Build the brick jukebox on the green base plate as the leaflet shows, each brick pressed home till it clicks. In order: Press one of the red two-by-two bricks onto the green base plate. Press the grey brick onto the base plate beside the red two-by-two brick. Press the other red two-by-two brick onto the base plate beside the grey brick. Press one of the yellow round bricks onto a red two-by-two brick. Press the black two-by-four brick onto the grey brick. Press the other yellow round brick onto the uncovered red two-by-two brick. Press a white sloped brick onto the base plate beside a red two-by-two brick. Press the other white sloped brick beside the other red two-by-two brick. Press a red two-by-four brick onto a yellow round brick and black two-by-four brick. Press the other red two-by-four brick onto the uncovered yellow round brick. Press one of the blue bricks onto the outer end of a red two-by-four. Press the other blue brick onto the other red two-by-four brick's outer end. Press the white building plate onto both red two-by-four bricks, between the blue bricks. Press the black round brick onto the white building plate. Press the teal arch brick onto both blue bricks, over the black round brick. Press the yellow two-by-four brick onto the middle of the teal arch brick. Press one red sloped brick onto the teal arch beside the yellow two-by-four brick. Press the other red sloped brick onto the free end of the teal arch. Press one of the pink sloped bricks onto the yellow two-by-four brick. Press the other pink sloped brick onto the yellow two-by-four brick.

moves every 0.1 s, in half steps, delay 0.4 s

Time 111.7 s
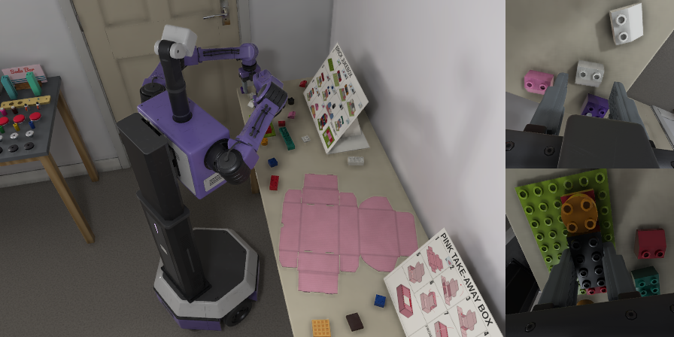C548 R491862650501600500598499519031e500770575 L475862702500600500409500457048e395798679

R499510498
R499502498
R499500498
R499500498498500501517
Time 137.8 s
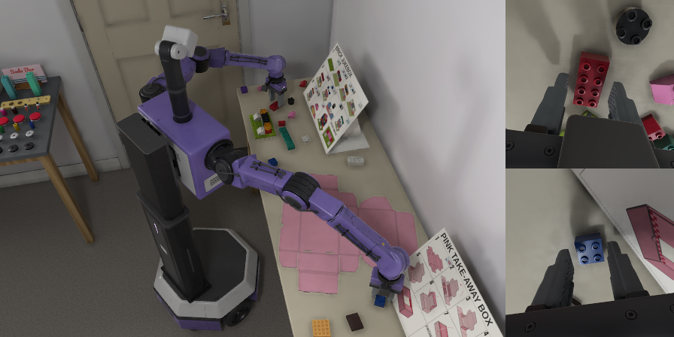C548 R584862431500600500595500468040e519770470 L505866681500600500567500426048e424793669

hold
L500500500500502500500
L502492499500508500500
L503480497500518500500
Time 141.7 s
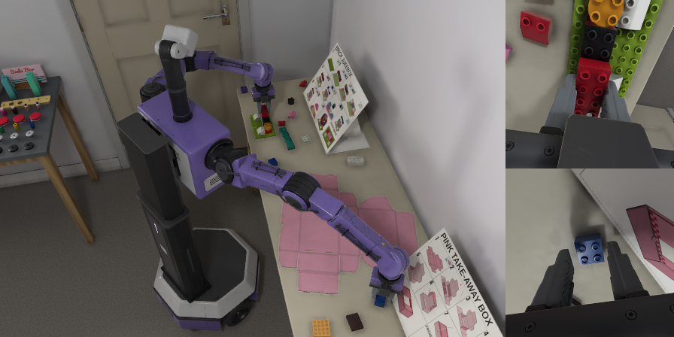C548 R584862431500600500595500468040e519770470 L490857657500600500402500481031e409796676

L500530500
L500532500
hold
hold
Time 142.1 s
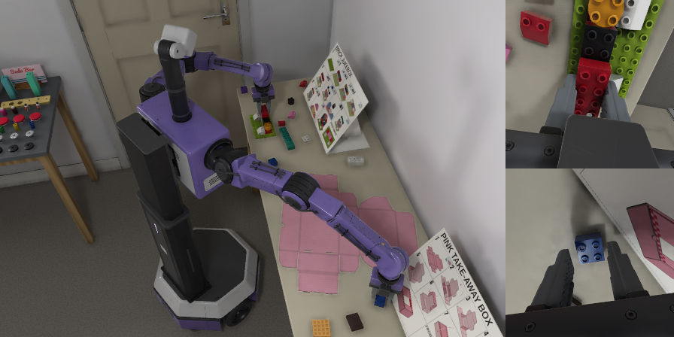C548 R583862431500600500595500468040e519770470 L490857657501600501402501481031e409797676

hold
R503484503498504501500 L498514501
R503468503498512501500 L498504501
R503462503500534500500 L500502500
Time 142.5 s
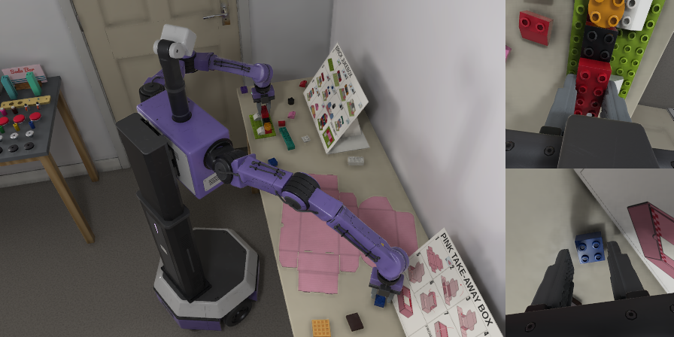C548 R583862431500600500595500468040e519770470 L490858657501600501402501481031e409797676

R502466504500558500500 L500500500499500503517
R499478503500576500500e506486519
R498490501500586500500e510492520 L500500500
R500498500500588500500e512498519
R500500500500590500500
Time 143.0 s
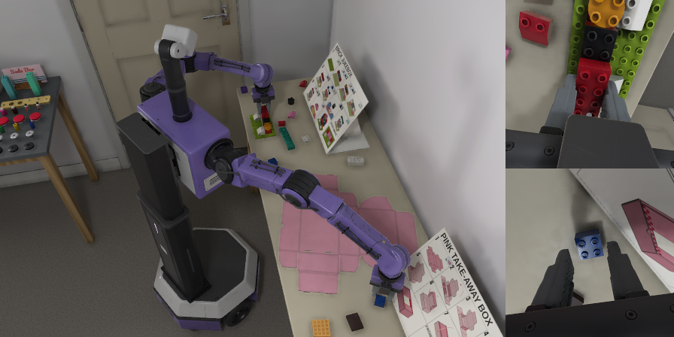C548 R584858431500600500591500458040e519767471 L490858657501600501402501481033e409797676

R500500500500590500500e502500506
R500500500500590500500 L500498500
R500502500500590500500 L500486500
R500502500500590500500e498500501 L498468496
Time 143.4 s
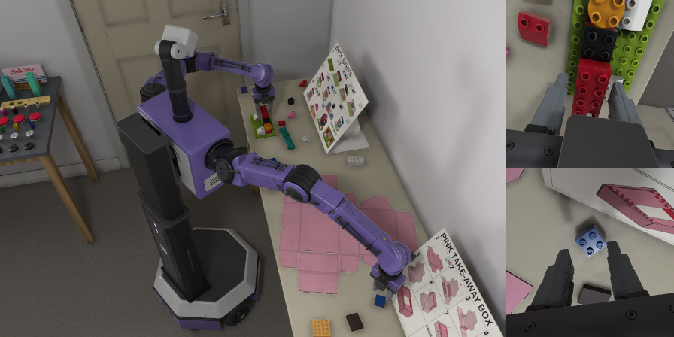C548 R584856431500600500561500421040e520766474 L490858657500600500402500481048e409797676

R500502500500590500500 L502442480
R500502500500590500500e494500496 L503426455500504500500
R500502500500590500500 L507438419500508500500
R500502500500590500500 L509466392500512500500e541482485
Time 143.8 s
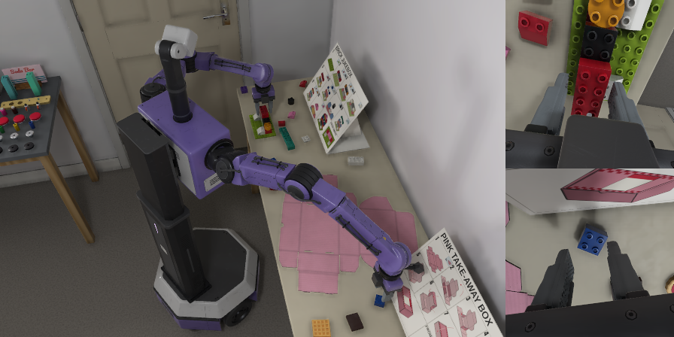C548 R584856431499600500514500401040e521766474 L490857657500600500402500481048e409796676

R500502500500590500500e499500498 L512494374500512500500e554496478
R500500500500590500500 L514512366500512500500e560506473
R500502500500590500500e497504499 L513520365500514500500
R500500500500590500500 L512522363500514500500
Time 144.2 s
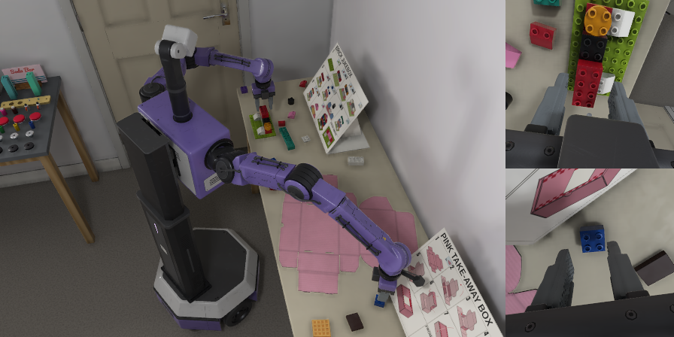C548 R584856431500600501463500407040e521766474 L491847649500600500401500483048e412790675

R500502500500590500500e497502497 L510524364498514501500
R500502500500590500500 L511524365499512498500
R498502501500590500500 L513524365499512498500
R498502501500588500500e500500500 L513524365499514498500e574510432
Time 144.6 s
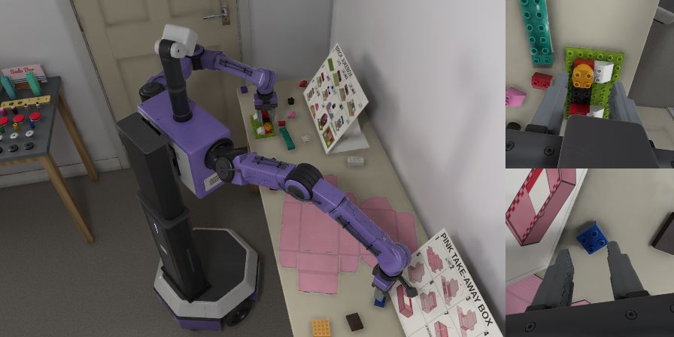C548 R584857431500600501422500437040e521766474 L493848627500600501400500491048e423791670

R500506500500588500500 L513524365498514501500e572516424
R500514500500582500500e503510497 L513524365498514501500e570518419
R500524500500564500500e503516492 L513522365500514500500e565516412
R500532500500542500500e498520486 L511522365499512498500e561516407
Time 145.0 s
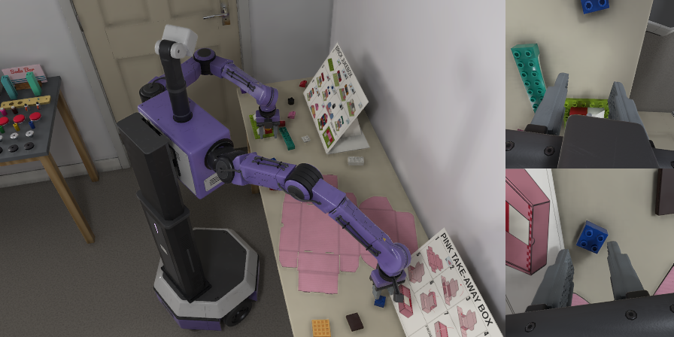C548 R584857431500600500401500483040e521766474 L495852605500600501400500498048e436791660

R498526501500522500500e498516486 L510524368499512498500e554518402
L509528377499512498500e544520408
L508528404499510498500
L506526437
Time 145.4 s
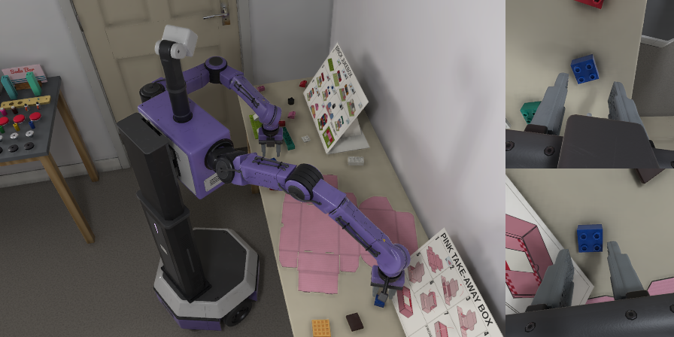C548 R584860431501600500404500526040e521768474 L498856582499600501400499506048e447794646

L504518468
hold
hold
hold
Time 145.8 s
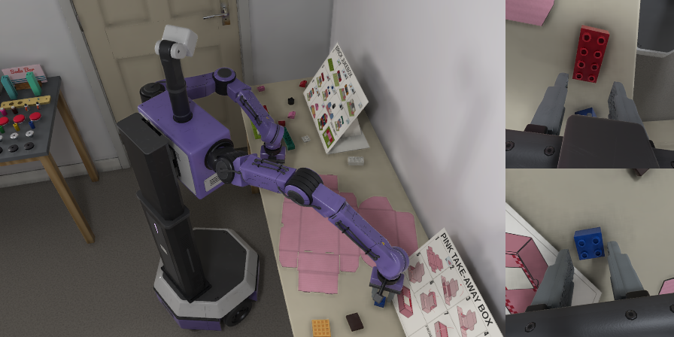C548 R584862431501600500405500533040e521769472 L499861563500600501401500512048e453797632

hold
hold
R500500500
hold
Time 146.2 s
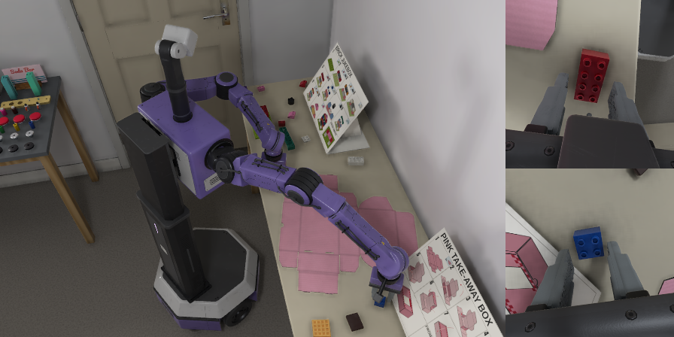C548 R584862431501600500405500532040e521769472 L499862561500600500401500513048e454797630

hold
L498512501
L498526501500502500500
L498536501
L500538500e498526496
L499530498
L500520500
hold
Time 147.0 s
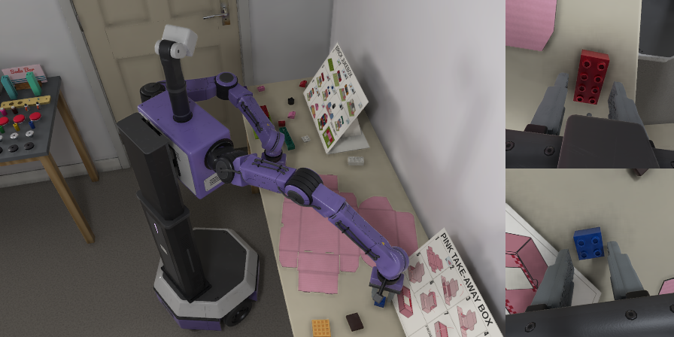C548 R584862431501600500405500532040e521769472 L499865561500600500401500513048e454799630

hold
hold
L498500501500500500460
L498500501500500500460
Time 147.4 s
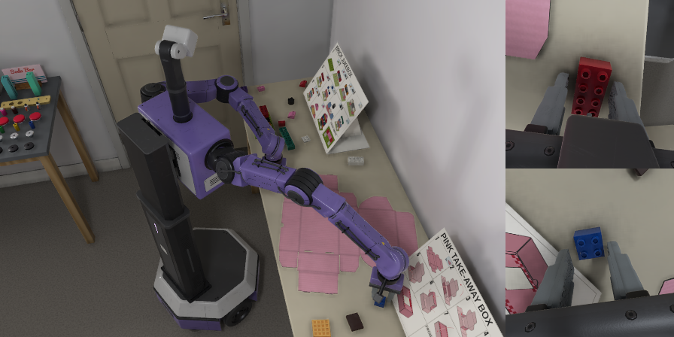C548 R584862431501600500405500532040e521769472 L499870561500600500401500514048e454802630

L500498500500500500464
L500498500
L500496500
L498484501
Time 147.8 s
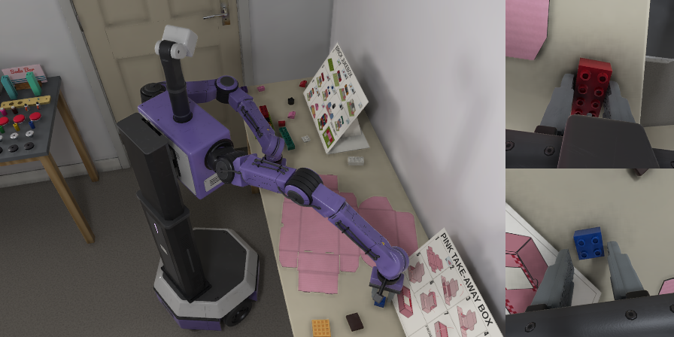C548 R584862431501600500405500532040e521769472 L499870561500600500401500514031e454802630

L499468507
L497450534500496500500
L495440565500492500500e481466558
L491444599498488501500e466470584
L491458623499486503500e453476595
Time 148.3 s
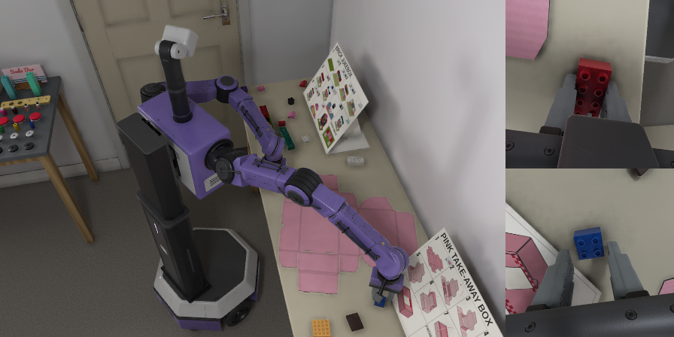C548 R584862431500600500405500532040e521769472 L499868561500600500401500514031e454800630

L488472637501484502500e442480600
L488480642501484502500e434490597
L488484642501484502500e431494589
L487486642501484502500e428494582
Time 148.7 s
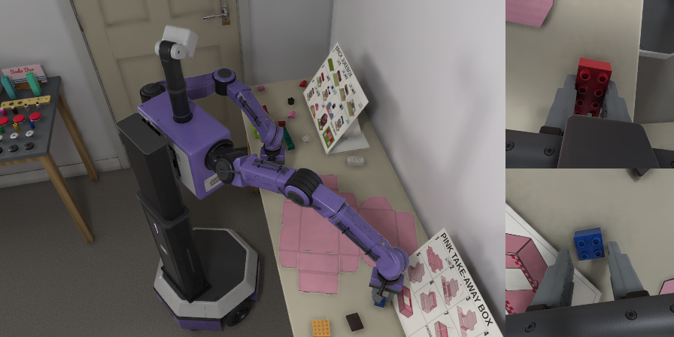C548 R584862431500600500405500532040e521769472 L498860571501600500400501509031e449795642

L488488642500482500500e429490573
R500498500 L489486641500482500500e423490569
L488486642500482500500e427494559
L489484639501484502500e426496552
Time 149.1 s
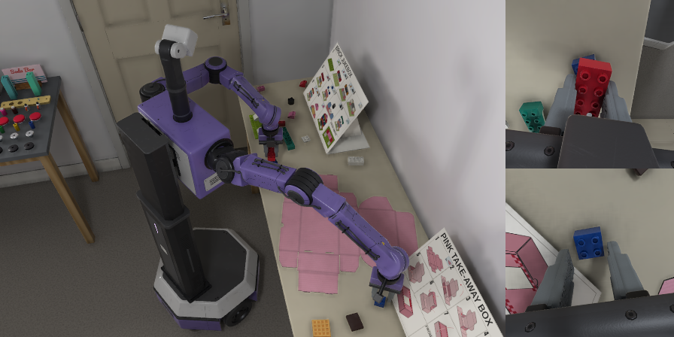C548 R584862431500600500405500532040e521769472 L497856594500600500400500500031e438794657

L488484637503484501500e433498543
L489486630503486501500
L490490606502488499500
L494492578500490500500
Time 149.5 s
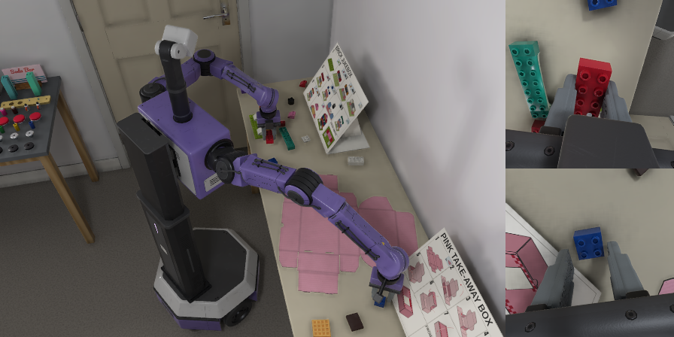C548 R584862431500600500405500532040e521769472 L495854617500600499400500490031e425792668

L497494545
hold
hold
hold
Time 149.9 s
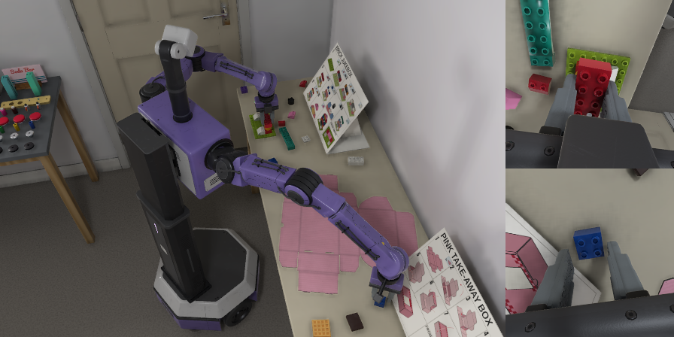C548 R584862431501600500405500532040e521769472 L493852638500600500402500482031e416792673

hold
hold
hold
L500508500
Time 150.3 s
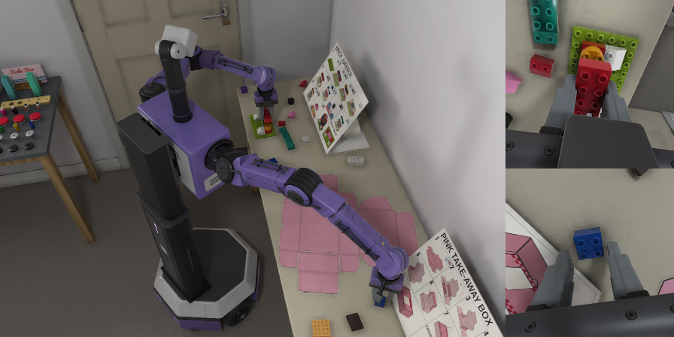C548 R584862431501600500405500532040e521769472 L493851642500600500402500480031e416792674

L499516498
L499524498
L499528498
L500526500
L499522503
L499514503
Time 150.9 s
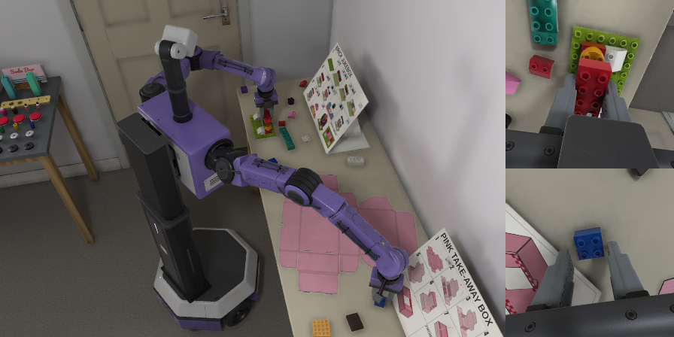C548 R584862431501600500405500532040e521769472 L493853641500600500402500480031e416792674

L499510503e498510501
L501508502e500510500
L500508500e500510500
L500512500e499510498
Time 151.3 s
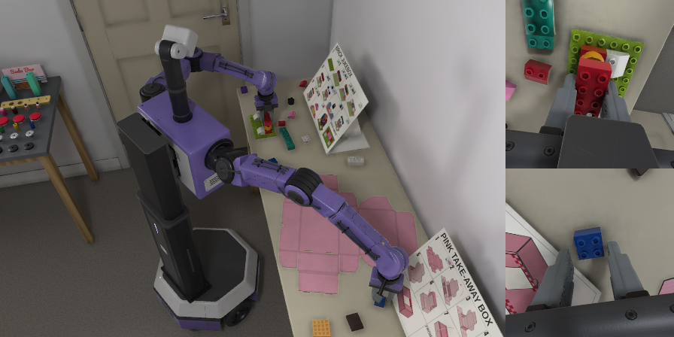C548 R584862431501600500405500532040e521769472 L493857642500600500402500480031e416794673

L500516500
L500522500
L500526500
L500530500
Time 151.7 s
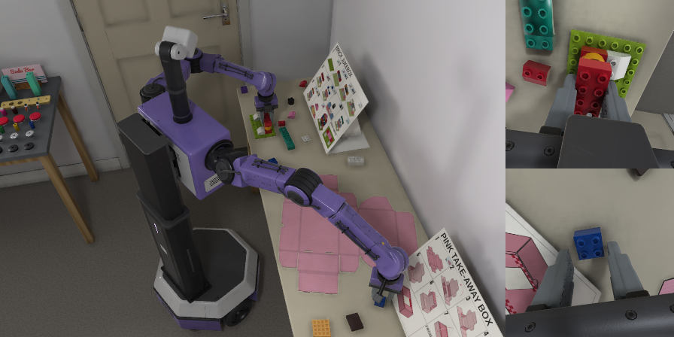C548 R584862431501600500405500532040e521769473 L493858642500600500402500480031e416796673

L500530500
L500526500
hold
hold
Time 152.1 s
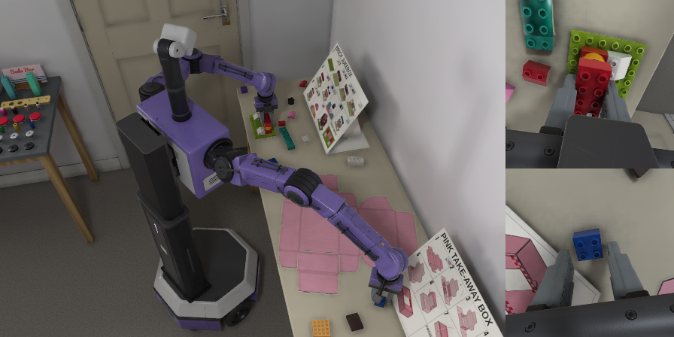C548 R583862431501600500405500532040e521769472 L493859642501600500402501480031e416796673

R503502501500500500509 L500514500
R502506499 L500504500
R501508497501502502500 L500502500
R498510496
R498516496
